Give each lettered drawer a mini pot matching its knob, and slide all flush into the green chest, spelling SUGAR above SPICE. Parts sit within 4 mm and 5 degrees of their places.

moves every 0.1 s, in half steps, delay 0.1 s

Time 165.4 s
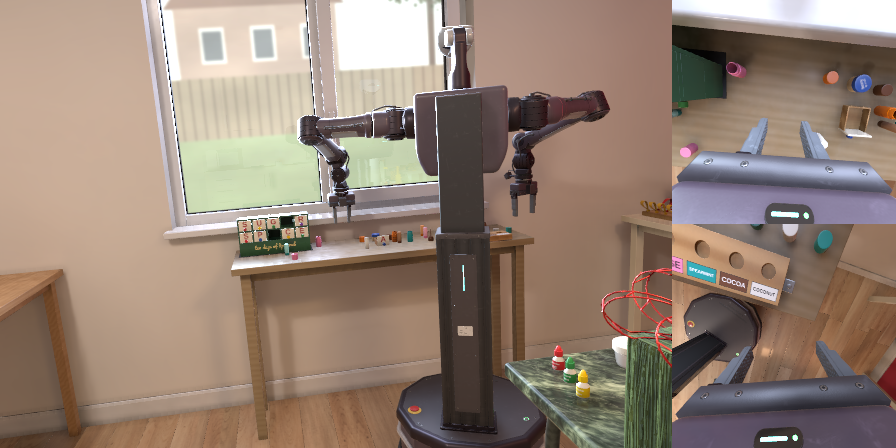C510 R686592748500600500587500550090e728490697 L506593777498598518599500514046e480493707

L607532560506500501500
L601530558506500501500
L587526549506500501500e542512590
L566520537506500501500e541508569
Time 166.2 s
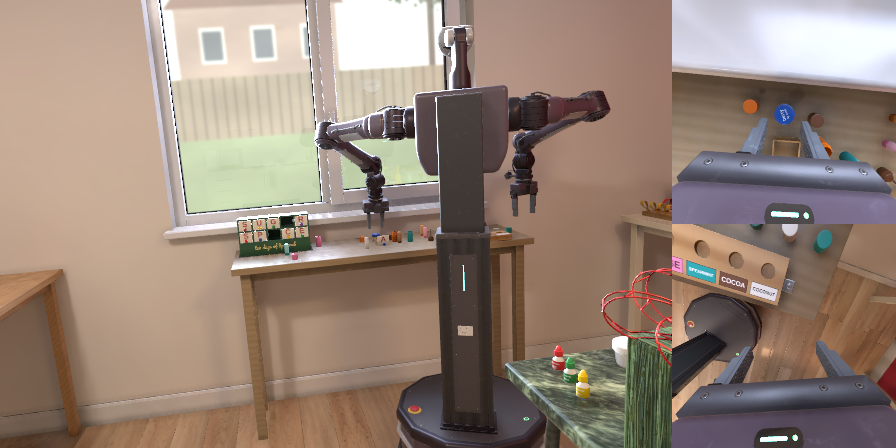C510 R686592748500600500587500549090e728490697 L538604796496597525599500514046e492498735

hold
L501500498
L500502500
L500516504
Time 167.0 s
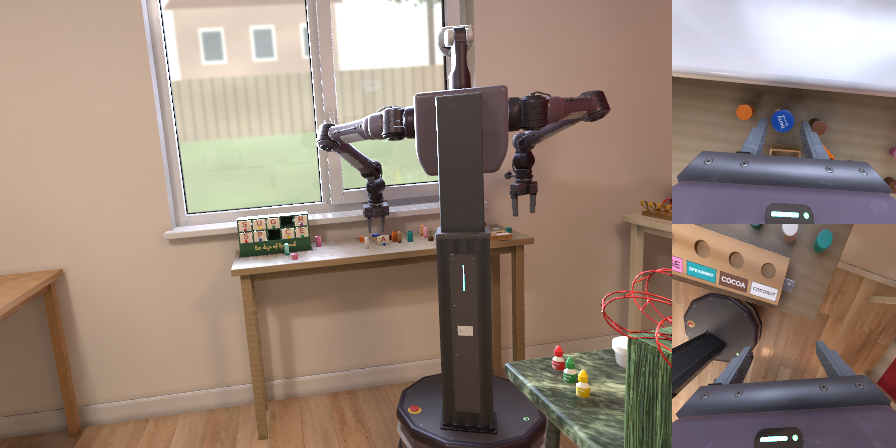C510 R686592748500600500587500549090e728490697 L538611798497597525599500514046e495501738

L498510499
hold
hold
L501498498500500500484
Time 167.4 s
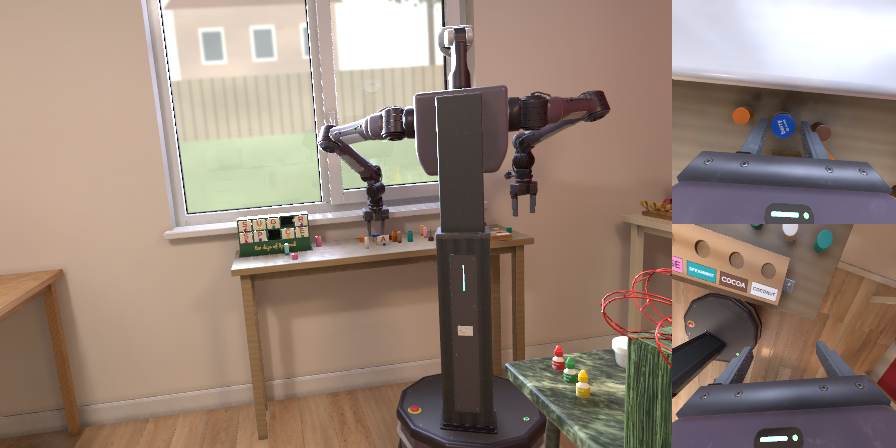C510 R686592748500600500587500549090e728490697 L537613799497597525599500514046e495501738

hold
hold
hold
L501498498
hold
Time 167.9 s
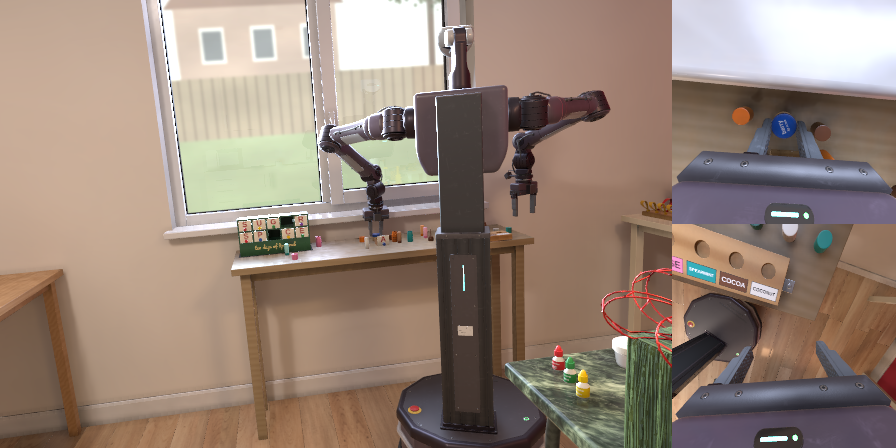C510 R686592748500600500587500549090e728490697 L537613799497597525599500514034e495501739

L501494498
L501476498500500500495
L502452496
L502434486
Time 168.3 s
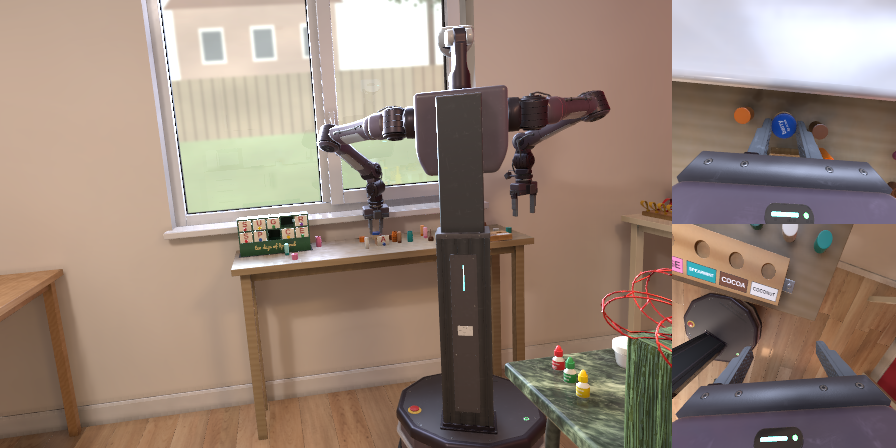C510 R686592748500600500587500549090e728490697 L537608799497597525599500514034e494500737

L506430472
L514454451
L518482438
L516498441
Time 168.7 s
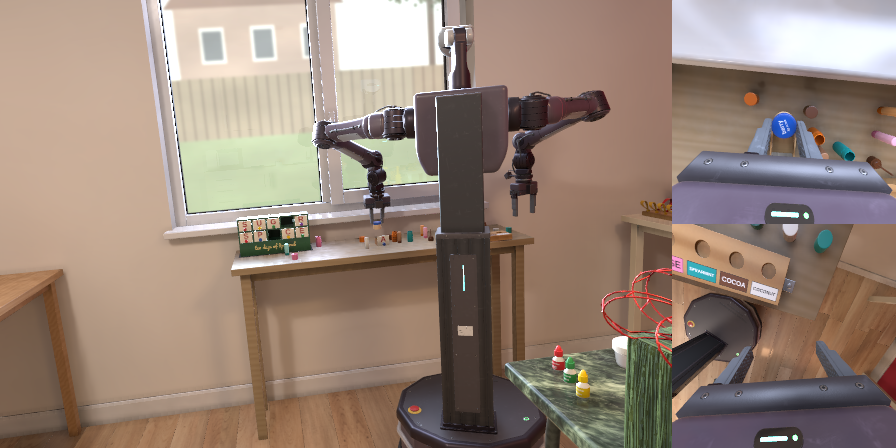C510 R686592748500600500587500549090e728490697 L540598787497597525599500514034e489497730

L513502453
L509504467
L505502480
L502500490500502500500
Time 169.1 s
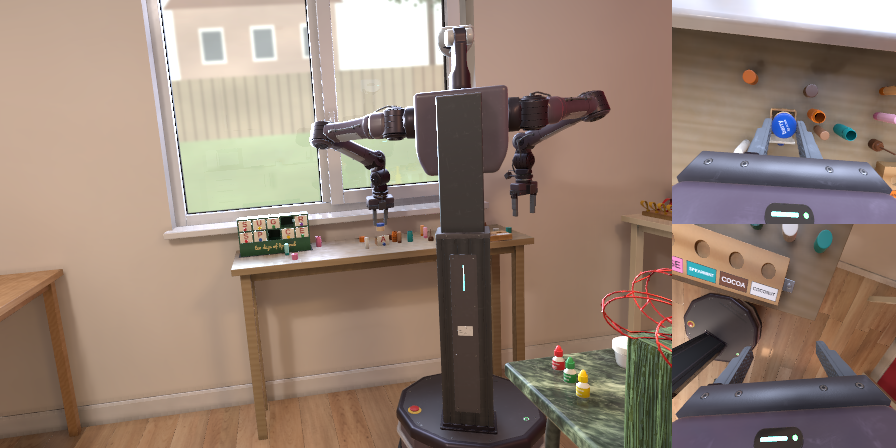C510 R686592748500600500587500549090e728490697 L542598782497597525599500514034e488497728

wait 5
L499498497
hold
hold
hold
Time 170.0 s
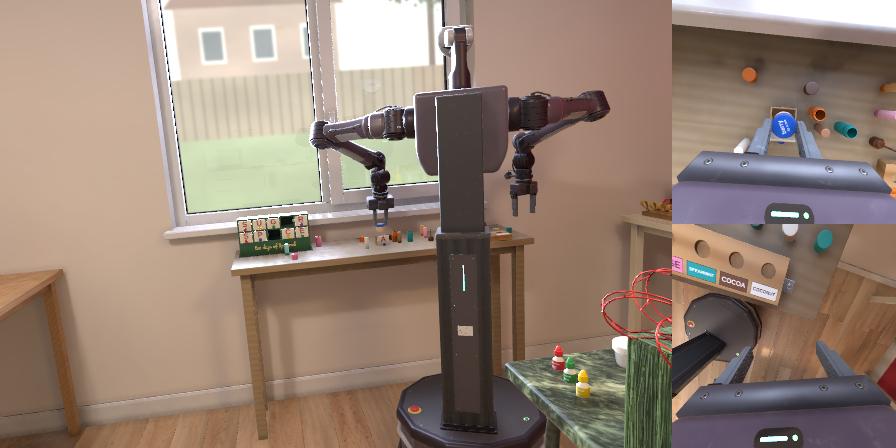C510 R686592748500600500587500549090e728490697 L542598781497597525599500514034e488497728

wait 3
L502528492e510502516
L503556488
L502554492502498501500
L502544492
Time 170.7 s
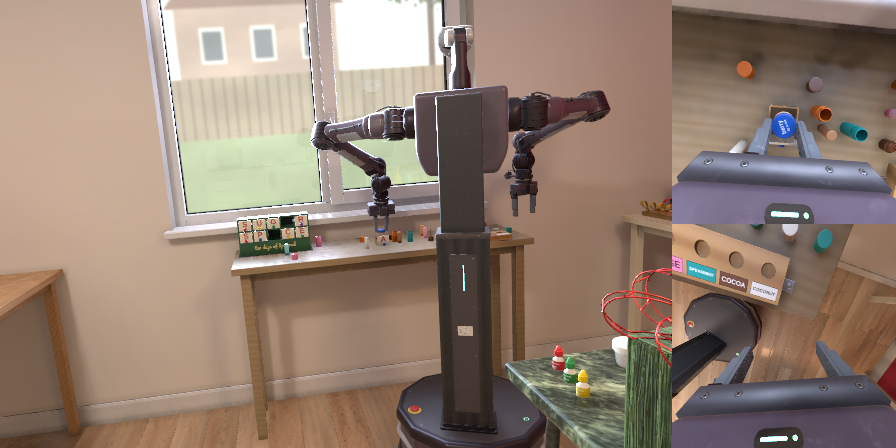C510 R686592748500600500587500549090e728490697 L542608780496597525599500514034e490499731

L503528495
L500514496500500500525
hold
hold
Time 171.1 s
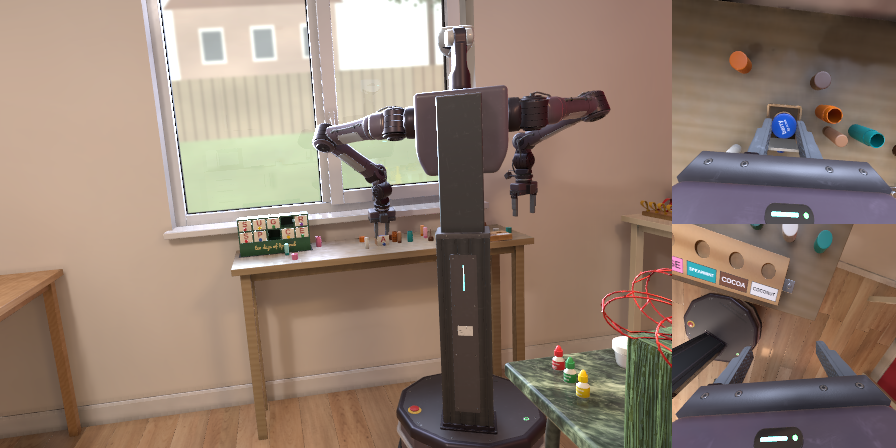C510 R686592748500600500587500549090e728490697 L542612780496597525599500515034e491500732

hold
L501500498
hold
L500498496498500499500
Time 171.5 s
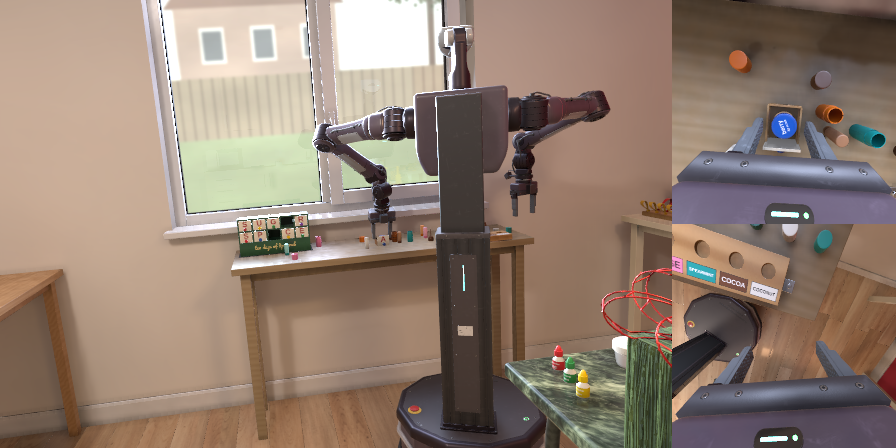C510 R686592748500600500587500549090e728490697 L542612780496597525599500515059e491500732

L502500486490500498500
L503502475481500498500
L504504471475500497500
L505504469473500496500
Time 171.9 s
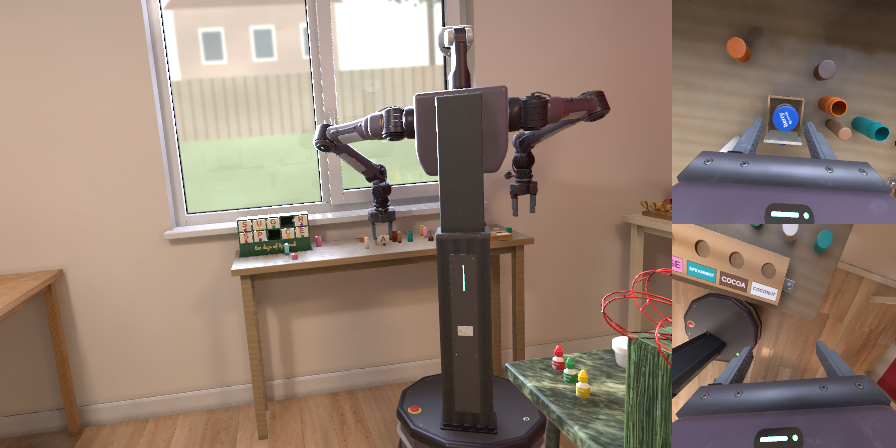C510 R686592748500600500587500549090e728490697 L543613775498599512599500515059e492500734

L505504474478500496500
L503502479486500498487
L501500487492500498500
hold
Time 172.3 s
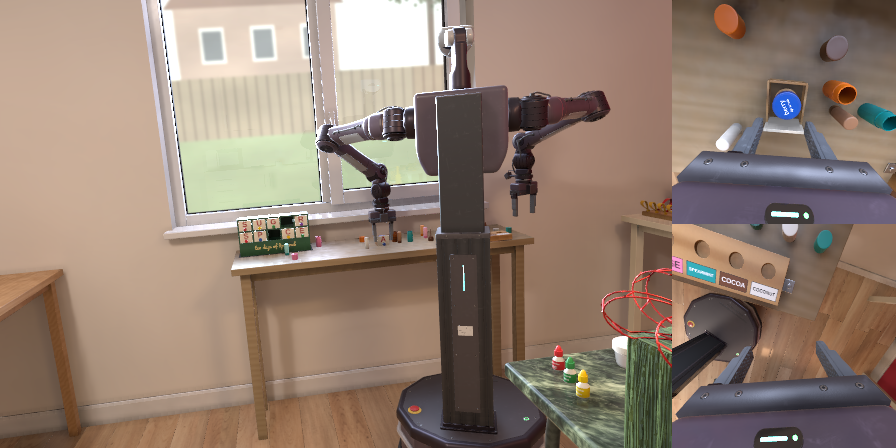C510 R686592748500600500587500549090e728490697 L543614771500600500599500515053e493501736

hold
L499494497
L499476497
L498454499500500500492
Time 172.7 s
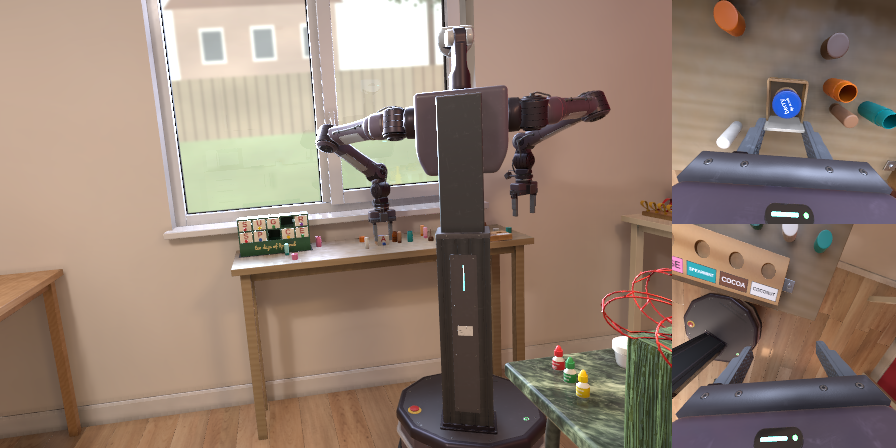C510 R686592748500600500587500549090e728490697 L543612771500600500599500515051e493500735

L487434494
L468426488
L438444478
R499498497 L410468471
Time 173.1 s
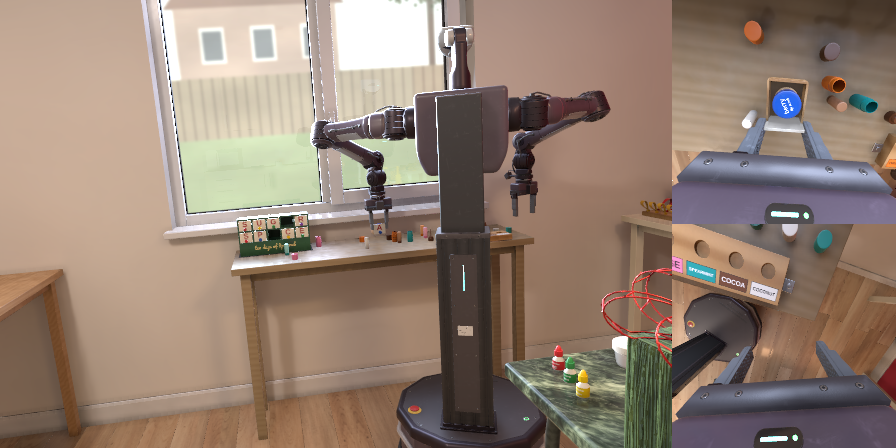C510 R686592748500600500587500549090e728490697 L536598769500600500599500514051e486496724

L393480468
L388482466
L386482465e479494407
Re501504503 L389482464e487498415
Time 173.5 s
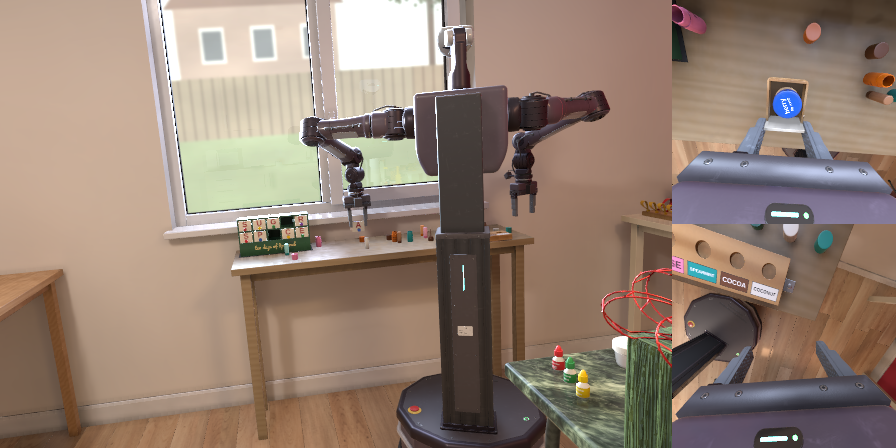C510 R686592748500600500587500549090e728491697 L511594761501600499599500514051e479493703

L390480467e493496424
L388482466e498492437
L386482465e500494447
L386480469e501494459
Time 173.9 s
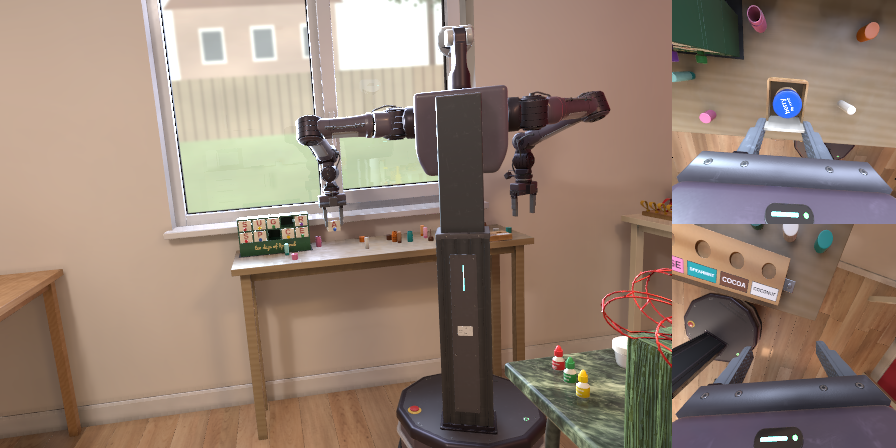C510 R686592748500600500587500549090e728491697 L485590754501600500599499515051e478492687

L387482472e502486477
L387482477e501476494
L388482481501502503500
L392484485
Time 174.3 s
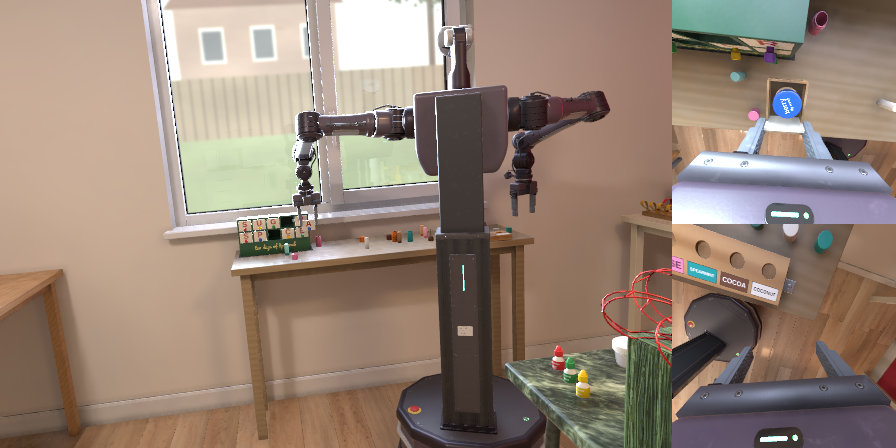C510 R686592748500600500587500549090e728490697 L456586749500600500599500514051e479488684

L412490499
L435494512
L465496519
L489498519
